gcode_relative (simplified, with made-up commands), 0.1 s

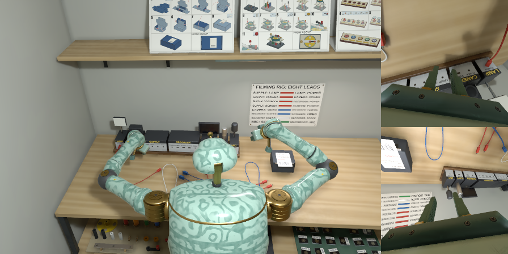R 564 -221 269, 66 22 -72, -33 94 -1, 40. L 693 418 90, 54 7 -84, 39 86 33, 30. Base. Camera -775 37 1262, 82 5 -57, 3 -100 -4

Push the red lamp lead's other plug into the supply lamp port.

T2 G91 G1 X-18.7 Y-20.0 Z3.9 A-3.5 B2.4 C-3.1 S29.8
